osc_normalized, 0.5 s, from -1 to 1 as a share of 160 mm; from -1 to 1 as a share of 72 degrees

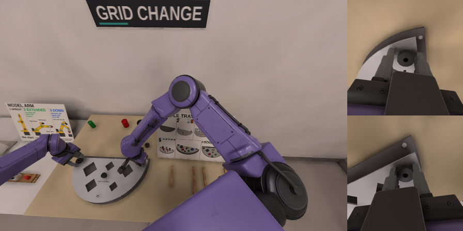R 411 16 63, 0 0 -100, -73 -68 0, 30. L 591 324 64, 0 0 -100, 61 -79 0, 42. Base. Camera 118 -36 733, 58 -31 -75, -47 -88 0

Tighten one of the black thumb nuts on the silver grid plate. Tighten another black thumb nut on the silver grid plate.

[0.000, 0.002, 0.000, 0.007, -0.005, 0.785, 0.10, -0.002, 0.000, -0.001, 0.001, 0.002, 0.772, 0.10, 0.000, 0.000, 0.000]
